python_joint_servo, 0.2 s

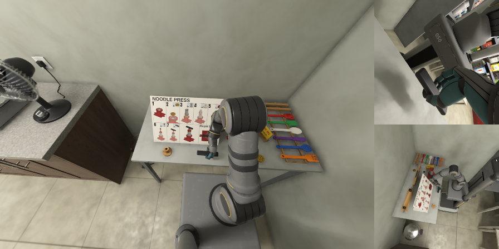R joints -18 30 -15 120 21 71 163, 299 59 76, 0 25 -97, -100 -1 0, 21, tips 13 23 104, 18 57 105, 3 57 105. Torso joints 574. Base. Head 3 54. Camera 13 163 737, 59 3 -81, 5 -100 0
arm.servo_j([-0.309, 0.516, -0.257, 2.092, 0.368, 1.240, 2.839])
arm.gripper.move(0.021)
arm.move_thumb(0.013, 0.023, 0.104)
arm.move_index(0.018, 0.057, 0.105)
arm.move_middle(0.003, 0.057, 0.105)
torso.move(0.574)
base.move(0.000, 0.000, 0.000)
head.move(0.051, 0.944)

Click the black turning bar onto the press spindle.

arm.servo_j([-0.332, 0.480, -0.263, 2.019, 0.174, 1.352, 2.711])
arm.gripper.move(0.007)
arm.move_thumb(0.014, 0.037, 0.100)
arm.move_index(0.017, 0.050, 0.103)
arm.move_middle(0.003, 0.052, 0.103)
head.move(0.049, 0.942)
